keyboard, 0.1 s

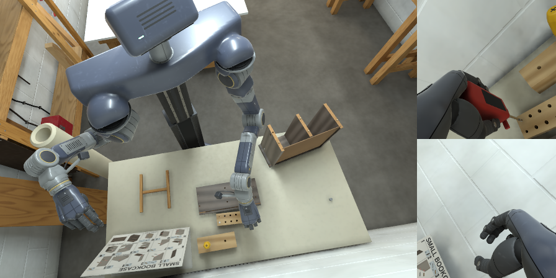R -412 697 36, 23 86 -46, 62 -50 -61, 30, tips 15 24 124, 23 69 125, 6 69 126, -10 40 66, -21 39 59. L 90 1044 65, 14 99 -1, -16 3 99, 35, tips 17 -22 124, 21 -72 126, 5 -72 126, -12 -63 122, -28 -65 110. Base. Camera 2031, -7 91 40, 100 8 0

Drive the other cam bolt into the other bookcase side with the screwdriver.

L> f1 x15
